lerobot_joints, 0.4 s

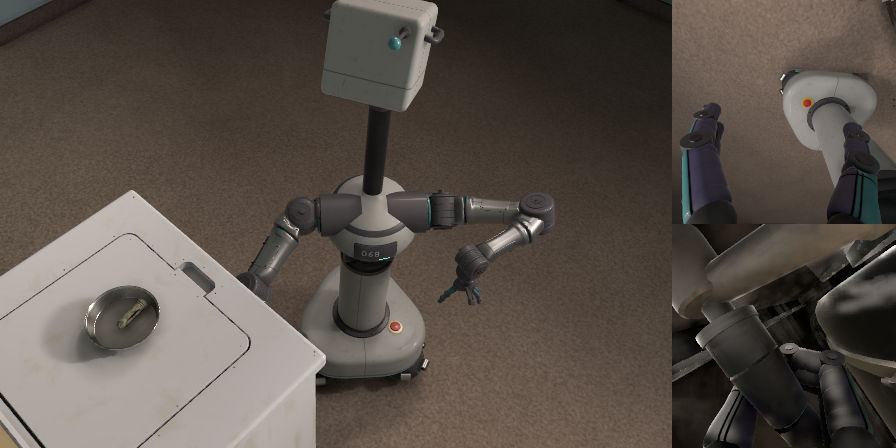R joints 66 40 125 85 -35 70 21, 524 -311 839, 76 -57 32, -37 -78 -51, 0, tips 0 17 69, 8 -10 72, -8 -9 71. L joints 142 69 49 140 107 83 -27, 220 215 679, 0 0 -100, 0 -100 0, 83, tips 0 50 96, 8 -49 97, -8 -49 97. Torso joints 16. Camera 1115 -200 2161, -61 6 -79, 7 100 2
{"right_j1.pos": 66.3, "right_j2.pos": 39.8, "right_j3.pos": 124.7, "right_j4.pos": 84.9, "right_j5.pos": -34.5, "right_j6.pos": 69.8, "right_j7.pos": 21.2, "right_grip.pos": 0, "right_thumb_x.pos": 0.0, "right_thumb_y.pos": 16.8, "right_thumb_z.pos": 69.0, "right_index_x.pos": 7.6, "right_index_y.pos": -9.5, "right_index_z.pos": 71.9, "right_middle_x.pos": -7.6, "right_middle_y.pos": -9.5, "right_middle_z.pos": 71.5, "left_j1.pos": 142.0, "left_j2.pos": 68.9, "left_j3.pos": 48.8, "left_j4.pos": 139.5, "left_j5.pos": 107.4, "left_j6.pos": 83.1, "left_j7.pos": -26.8, "left_grip.pos": 100, "left_thumb_x.pos": 0.0, "left_thumb_y.pos": 50.0, "left_thumb_z.pos": 96.0, "left_index_x.pos": 7.6, "left_index_y.pos": -49.3, "left_index_z.pos": 96.7, "left_middle_x.pos": -7.6, "left_middle_y.pos": -49.3, "left_middle_z.pos": 96.7, "t1.pos": 16.0}

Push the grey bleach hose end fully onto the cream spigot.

{"right_j1.pos": 69.0, "right_j2.pos": 40.3, "right_j3.pos": 122.5, "right_j4.pos": 84.9, "right_j5.pos": -32.6, "right_j6.pos": 70.7, "right_j7.pos": 21.4, "right_grip.pos": 0, "right_thumb_x.pos": 0.0, "right_thumb_y.pos": 19.9, "right_thumb_z.pos": 54.1, "right_index_x.pos": 7.6, "right_index_y.pos": -14.2, "right_index_z.pos": 64.9, "right_middle_x.pos": -7.6, "right_middle_y.pos": -14.3, "right_middle_z.pos": 64.9, "left_j1.pos": 142.1, "left_j2.pos": 68.9, "left_j3.pos": 48.8, "left_j4.pos": 139.5, "left_j5.pos": 107.5, "left_j6.pos": 83.1, "left_j7.pos": -26.8, "left_grip.pos": 100, "left_thumb_x.pos": 0.0, "left_thumb_y.pos": 50.0, "left_thumb_z.pos": 96.0, "left_index_x.pos": 7.6, "left_index_y.pos": -49.3, "left_index_z.pos": 96.7, "left_middle_x.pos": -7.6, "left_middle_y.pos": -49.3, "left_middle_z.pos": 96.7, "t1.pos": 15.6}
